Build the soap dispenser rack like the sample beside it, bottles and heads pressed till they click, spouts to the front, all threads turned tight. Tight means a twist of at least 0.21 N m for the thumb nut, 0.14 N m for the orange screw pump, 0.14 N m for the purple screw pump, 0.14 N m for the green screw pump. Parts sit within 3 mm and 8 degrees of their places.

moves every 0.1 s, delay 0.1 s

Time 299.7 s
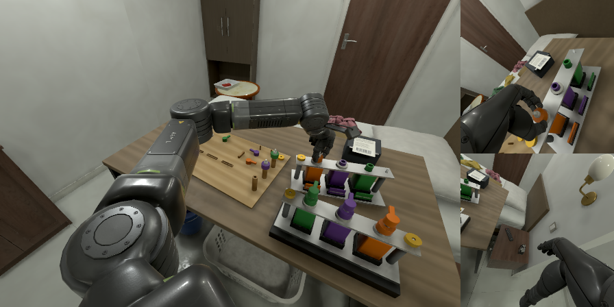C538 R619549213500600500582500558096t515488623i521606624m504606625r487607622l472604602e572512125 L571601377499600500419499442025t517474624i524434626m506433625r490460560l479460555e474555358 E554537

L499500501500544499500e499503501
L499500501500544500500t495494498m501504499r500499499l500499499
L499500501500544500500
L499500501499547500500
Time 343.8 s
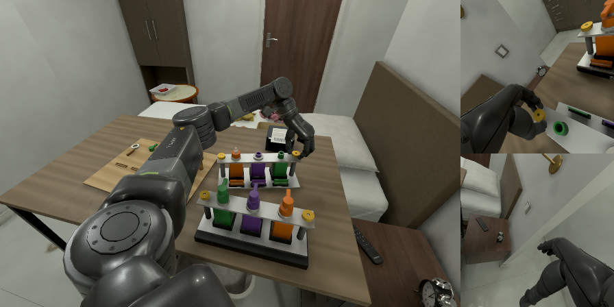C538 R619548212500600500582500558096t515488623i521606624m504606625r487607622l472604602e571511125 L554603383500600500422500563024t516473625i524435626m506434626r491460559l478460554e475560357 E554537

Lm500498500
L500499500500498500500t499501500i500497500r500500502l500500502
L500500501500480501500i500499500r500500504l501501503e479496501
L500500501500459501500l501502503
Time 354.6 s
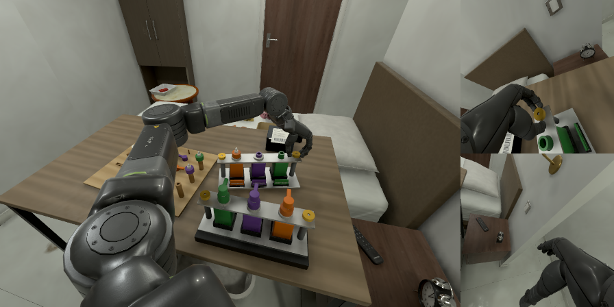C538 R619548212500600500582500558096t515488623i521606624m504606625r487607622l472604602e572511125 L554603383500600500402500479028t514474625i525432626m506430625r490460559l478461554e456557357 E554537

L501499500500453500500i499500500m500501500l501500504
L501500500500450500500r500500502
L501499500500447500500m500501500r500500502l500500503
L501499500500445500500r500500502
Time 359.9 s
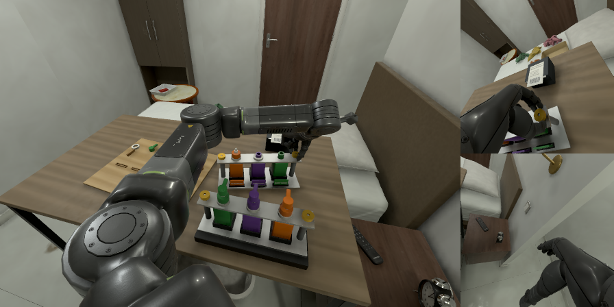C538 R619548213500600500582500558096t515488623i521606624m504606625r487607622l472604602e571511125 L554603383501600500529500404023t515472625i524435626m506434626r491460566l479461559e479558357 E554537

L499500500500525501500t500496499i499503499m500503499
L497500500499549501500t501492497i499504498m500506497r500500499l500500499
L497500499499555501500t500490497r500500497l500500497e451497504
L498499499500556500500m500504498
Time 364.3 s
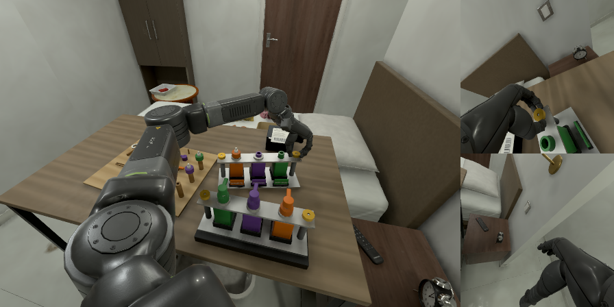C538 R619548212500600500582500558096t515488623i521606624m504606625r487607622l472604602e571511125 L554603383500600500400500504021t516471624i524436626m506435626r490460559l479460554e458558357 E554537

L501499500500551500500t499500500i500501500m500501500r500500501l500500501
L501499500499543499500t500501500i500499500m500499500r500501501l500501501
L501499499499524499500t500502500i500498500m500498500
Lt500501500i500497500m500497500
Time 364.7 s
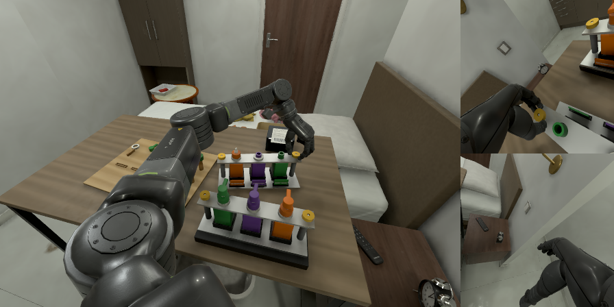C538 R619548213500600500582500558096t515488623i521606624m504606625r487607622l472604602e571511125 L554603383501600500421500561024t516473625i524435626m506435626r490460560l478460554e473560357 E554537

L499499499500501501500t500502500i500497500m500496500
Lt500503500i500497500
Lt500502500m500498500
L500499500500496500500t499500500r500500502l500500502
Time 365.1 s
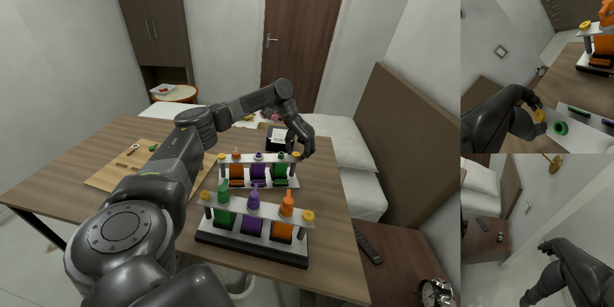C538 R619548213500600500582500558096t515488623i521606624m504606625r487607622l472604602e571511125 L554603383500600500422500563030t516476625i524431626m506430626r490460560l478460554e476560357 E554537

L500499500500478500500r500499504
L499499500500458500500e456496501
L498499500500451500500m500501500r500499503l500500502
L499499499500453499500r500500502
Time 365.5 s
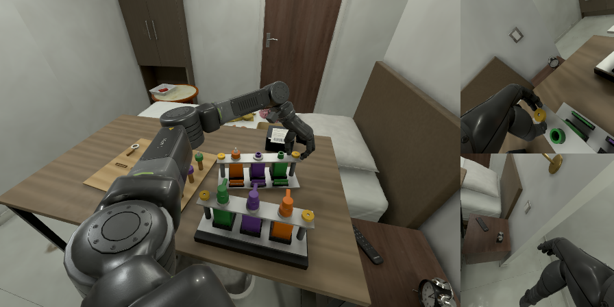C538 R619548212499600500582501558096t515488623i521606624m504606625r487607622l472604602e571511125 L554603383499600500404499529031t515476625i524431626m506430626r490460563l478460556e467559357 E554537

L500498499500455499500r500500502
L501499499500456499500l501500502
L501499499500456500500l501501502
L501500499500455500500l500500501
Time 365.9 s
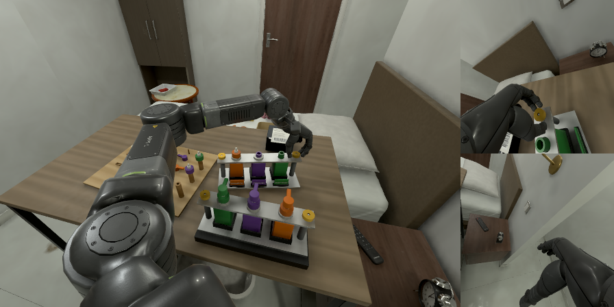C538 R619548212500600500582500558096t515488623i521606624m504606625r487607622l472604602e571511125 L554603383500600500406500467030t515476625i524431626m506431626r490459566l479460558e456557357 E554537

L501499500500453500500l500500501
L501499500500449500500
L500499501500446500500
L501499501500444500500e542500502
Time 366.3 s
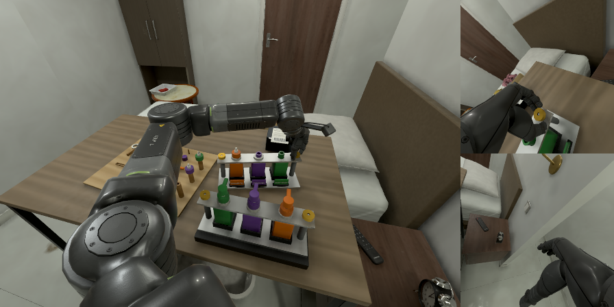C538 R619548212500600500582500558096t515488623i521606624m504606625r487607622l472604602e571511125 L554603383500600500447500415030t515476625i524431626m506431626r490459566l479461560e460557358 E554537

L501500501500443500500t500499500i500502500m500502500
L500499500501443501500t500494500i500507500m500506500
L500500499500443501500
L499500499500471501500t500495500i500507500m500506500
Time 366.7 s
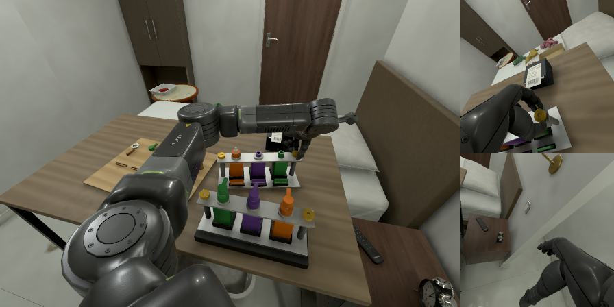C538 R619547212500600500582500558096t515488623i521606624m504606625r487607622l472604602e571511125 L554603383501600500523500403024t515473625i524435626m506435626r490459566l479461560e478557357 E554537

L499500500499514501500t501498499i499503499m500502499e488495502
L498500500499545501500t501494498i499504498m500505497r500500499l500500499
L498500499500554500500t500492497i499504498m500505497r500500497l501500497
L498500499500556500500t499491498m500504498
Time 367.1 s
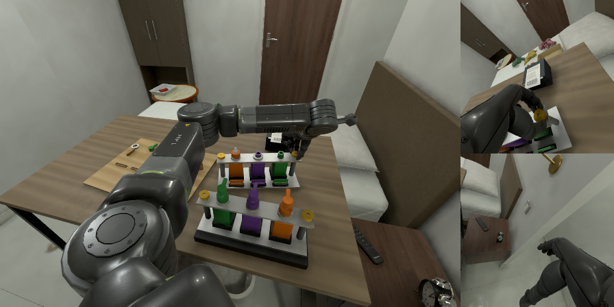C538 R619548212500600500582500558096t515488623i521606624m504606625r487607622l472604602e571511125 L554603383500600500502500400021t516472624i524437625m506436625r490459565l479461559e477557357 E554537

L499499499500557500500r500500497l501500497
L499499500500554500500t498493499r499500497l500500498e464496498
L499499500499550500500l500500498
L499499500499547500500r500500497l500500498
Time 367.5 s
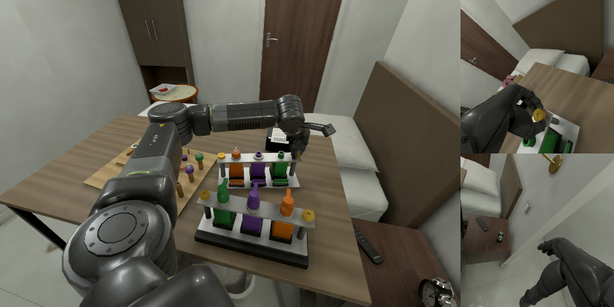C538 R619548212500600500582500558096t515488623i521606624m504606625r487607622l472604602e571511125 L554603383499600500431500427021t515471624i524437625m506435625r490460561l479461556e460556357 E554537

L499499501500545499500
L499499501500544499500r500499498l500499498
L500499501499544499500
L500499501499544500500
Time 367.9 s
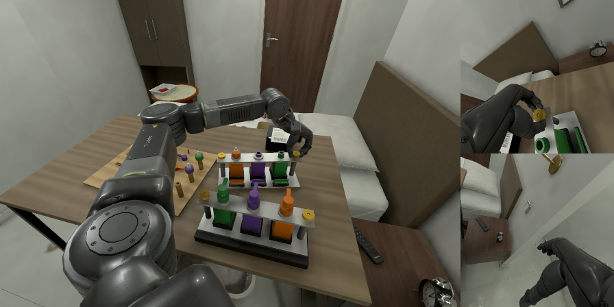C538 R619547212500600500582500558096t515488623i521606624m504606625r487607622l472604602e571511125 L554603383499600501402499482021t515471625i524437625m506435625r490459559l479460553e456557357 E554537

L500499501499546500500t499493498r500499499l500499499
L500499501499550500500
L501499500499544499500t499495499i500503500m500504499e541501500
L501499500499508499500t500499500i500501500m500501500
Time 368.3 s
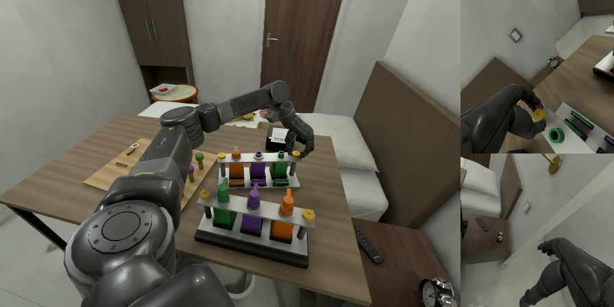C538 R619547212500600500582500558096t515488623i521606624m504606625r487607622l472604602e571511125 L554603383499600500411499546021t515472624i524437625m506435625r490458558l478459552e467560358 E554537

L500499500500470500500t499500500i500499500m500499500r500501501l500501501
L499500500500453500500t499500500i500498500m500497500
L499499499500453499500t500501500i500497500m500497500
L500499500500455499500t500503500i500497500m500497500
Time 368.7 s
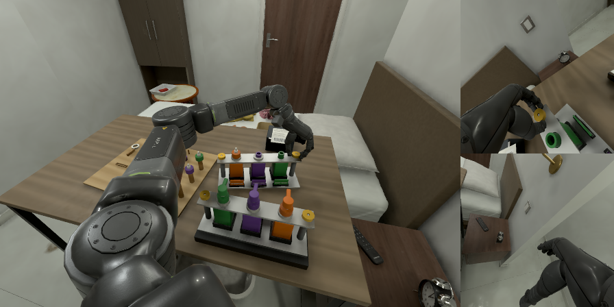C538 R619548212500600500582500558096t515488623i521606624m504606625r487607622l472604602e571511125 L554603383499600501401499512024t515473625i524435626m506433626r490459558l478460553e462559358 E554537

L501499500500456499500t500504500i499497500m500497500
L501499500499456500500i500497500
L500499500499454500500r500500502l501500501
L501499500500452500500t501500500i500499500r500500503l500500503
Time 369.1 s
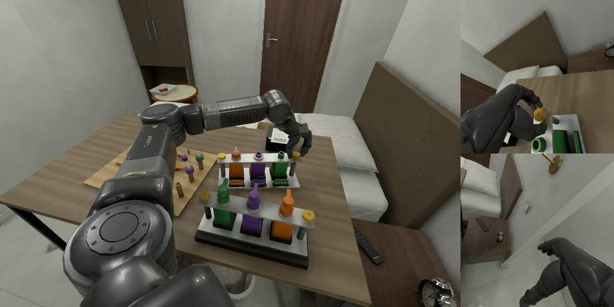C538 R619548212500600500582500558096t515488623i521606624m504606625r487607622l472604602e571511125 L554603383499600500412499452031t515477625i524431626m506430626r490459559l478460553e456557357 E554537

L501499500501449500500m500501500r500500504l500500503
L501499500500446500500t500499500r500500503l500500503e534499503
L501499500500444500500r500500503
L500499501500443501500t500497500i500503500m500501500r500500504l501501503
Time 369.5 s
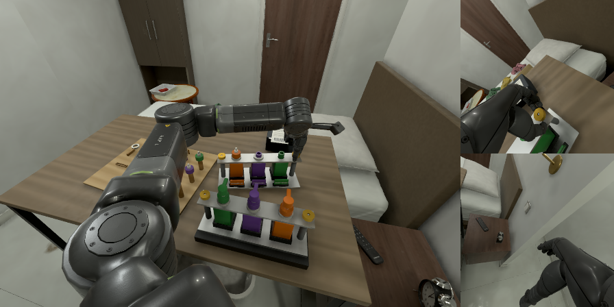C538 R619548212500600500582500558096t515488623i521606624m504606625r487607622l472604602e571511125 L554603383501600500467500406031t515476625i524431626m506431625r490459563l478460557e464557358 E554537

L500500500500443501500t500493500i500507500m500505500
L500500500500445501500m500505500e553504492
L500499499500475501500t500499500i500507500m500505500
L499500500500517501500t500497499i500502499m500501499
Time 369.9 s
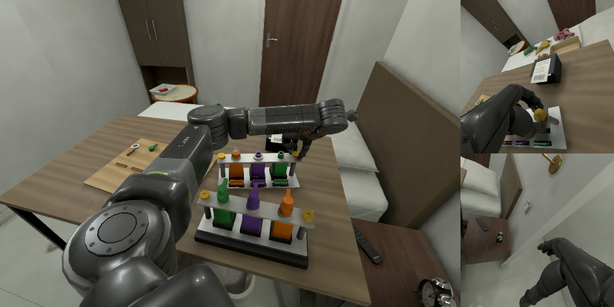C538 R619548213500600500582500558096t515488623i521606624m504606625r487607622l472604602e571512125 L554603383501600500540500408022t515472625i524436626m506434626r490459566l479461559e483559356 E554537

L498500500500546501500t501493498i499504498m500504498r500500498l500500499e458494507
L497500499500555500500t500490497m500504498r500500497l500500497
L497499499499557500500t498491498
L498499500499557500500i499505499r500500497l501499497
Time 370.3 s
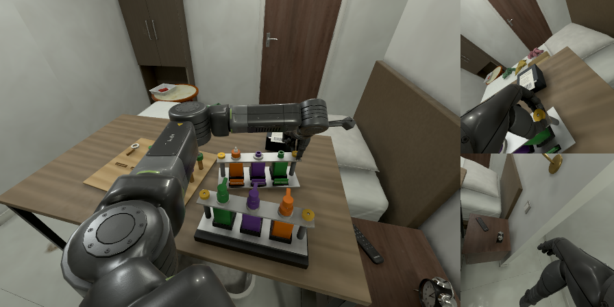C538 R619547212500600500582500558096t515488623i521606624m504606625r487607622l472604602e571511125 L554603383500600500480500402020t518471624i524436625m506435625r490459564l479461557e472557358 E554537

L499499500500554500500t496493498r500500497
L499499500500550500500l501499498
L499499501500548499500t495492498r500500497l500500498e481497497
L499499501500545499500
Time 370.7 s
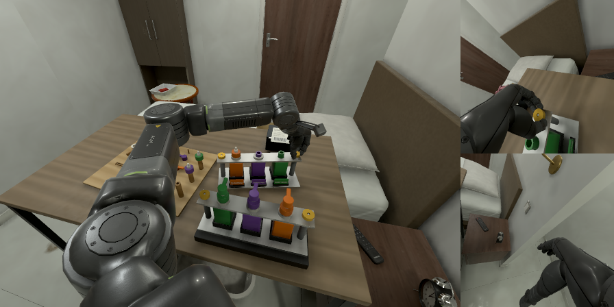C538 R619547212500600500582500558096t515488623i521606624m504606625r487607622l472604602e571511125 L554603383499600500420499440021t518471625i524436626m506435625r491459561l479460555e458557357 E554537

L500499500500544499500t496493498i499505499m500503499r499499498l500499498
L500500499499544500500t498493498i499506498
L500499501499545500500m500504499r500499499l500499499
L500499502500546500500t498495499i500503499m500503499
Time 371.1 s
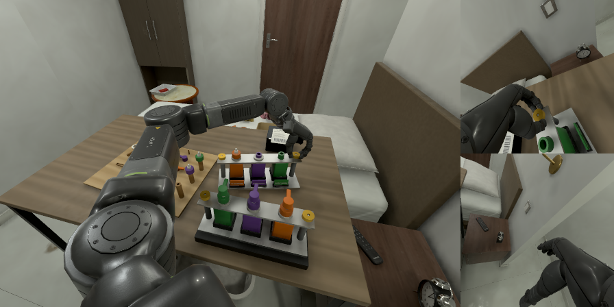C538 R619548213500600500582500558096t515488623i521606624m504606625r487607622l472604602e572511126 L554604383499600500400499499020t517470624i524436626m506435625r490459559l479459553e458558357 E554537

L500499502500550500500t497499500i500501500m500501500
L500499501499548499500t497500500i500499500m500499500r500501501l500501501
L501499499499531499500t499502500i499499500m500498500
L500499499t499502500i500498500m500497500
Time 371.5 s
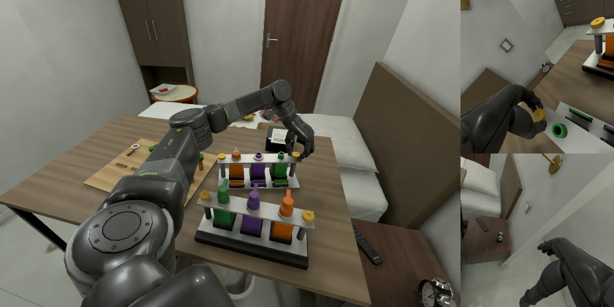C538 R619548213500600500582500558096t515488623i521606624m504606625r487607622l472604602e571511125 L554604383500600500420500559022t517472625i524436626m506434625r490459559l478459553e472561357 E554537

Lt498502500i500497500m500497500
Lt499503499i500497500m500497500
Lm500499500
L500500500500492501500t500501500i500497500r500500502l501500502e491497501
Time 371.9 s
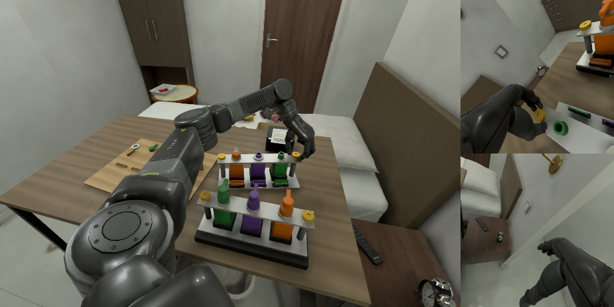C538 R619548213500600500582500558096t515488623i521606624m504606625r487607622l472604602e571511125 L554604383501600500422500563029t515476624i524432626m506431625r490459559l478460553e476561357 E554537

L500500500500472501500i500498500l500500503
L499499500500455500500l500500503
L498499499501451499500r500500502
L499499499500453499500
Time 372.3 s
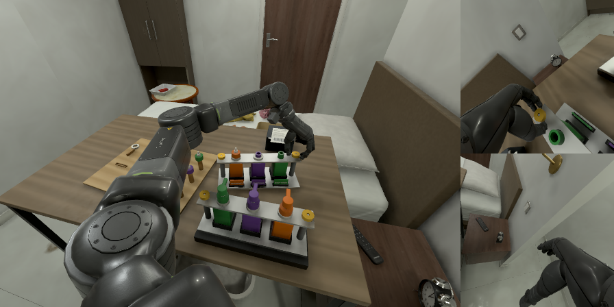C538 R619548212500600500582500558096t515488623i521606624m504606625r487607622l472604602e571511125 L554603383499600500403499525031t515476625i524430626m506431625r490459561l478460556e466560358 E554537

L500499499500455499500r500500502l500501501e478490498
L501499499500456500500r500500502
L501499499500456500500
L501500500500454500500l501500501
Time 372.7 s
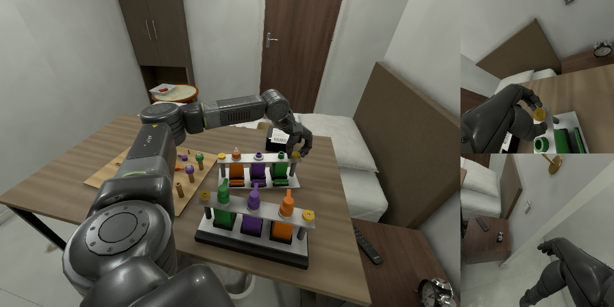C538 R619548212500600500582500558096t515488623i521606624m504606625r487607622l472604602e571511125 L554604383499600500407499463031t515476625i524430626m506431625r490460564l478461557e456557357 E554537

L501499501500452499500r500500501
L501499501500449500500
L501500501500445500500
L501499500500443500500m501500500l500500501
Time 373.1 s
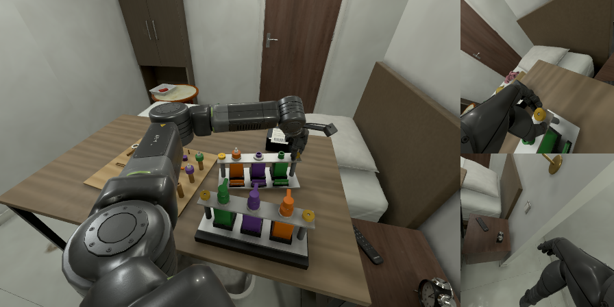C538 R619548212500600500582500558096t515488623i521606624m504606625r487607622l472604602e572511125 L554604383500600500452500412031t515476625i524430626m506431625r490460565l479461558e461557358 E554537

L500499500500443500500t500497500i500503500m501502500r500500501
L500499500500443501500t500494500i500506500m500505500e553503495
L500500499500448501500t500494500i500506500m500505500
L500500499500483501500t500499500i500506500m500505500
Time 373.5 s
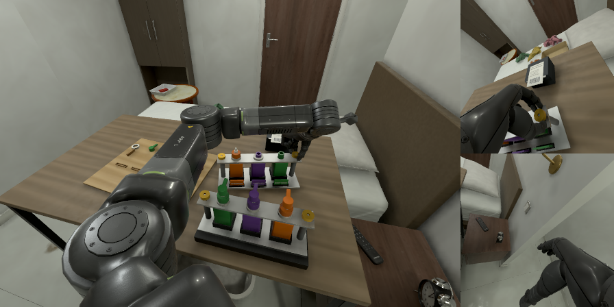C538 R619548213500600500582500558096t515488623i521606624m504606625r487607622l472604602e571511125 L554603383501600500528500404024t515473625i524434626m506434625r490460566l479461559e479558357 E554537

L499500500499524501500m500501500
L498500500499550501500t500495498i499503499m500504498e455496506
L498500499500556500500t500490498i499502499m500504498r500500497l500500498
L498500499500557500500m500503499
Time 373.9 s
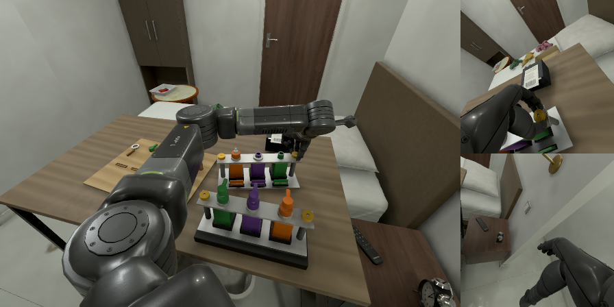C538 R619548213500600500582500558096t515488623i521606624m504606625r487607622l472604602e571512125 L555604383500600500496500400021t517472625i524437626m506436625r490460566l479461559e476559357 E554537

L499500499500557500500t497491498i500504499r500500497l501500497e455497499
L500500499500553500500r500500497
L500500500500549500500t496493498i499506498l501499498
L500500501499546500500t496494498r499500497l500500498
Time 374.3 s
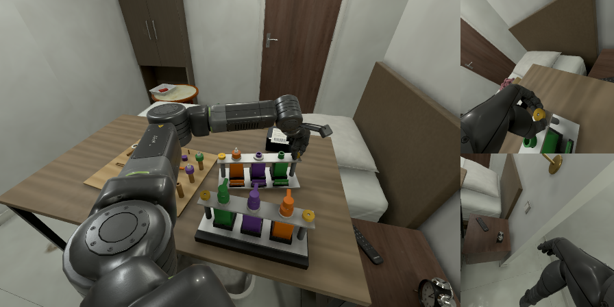C538 R619548212500600500582500558096t515488623i521606624m504606625r487607622l472604602e571511125 L554604383499600501427500431020t518470624i524436626m506435626r491460562l479461556e459557357 E554537

L499499501499544499500
L498499502500543499500t493494498i500502500m500505498r500499498l500500498
L498499504500543500500
L499500503499545500500
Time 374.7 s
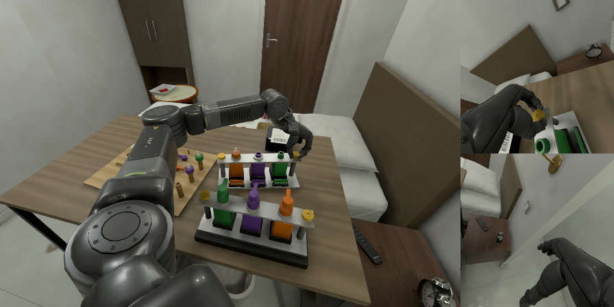C538 R619548213500600500582500558096t515488623i521606624m504606625r487607622l472604602e571511126 L554604383500600501402500479019t518470624i523438625m506435626r490460559l479460554e456558357 E554537

L500500502499547500500r499499499l500499499e533504503
L500500501499551500500
L501500499499545500500t498496499i500503499m500502499r500500499
L500499498499527500500t503500500i500502500m500499500r501500501l500501501
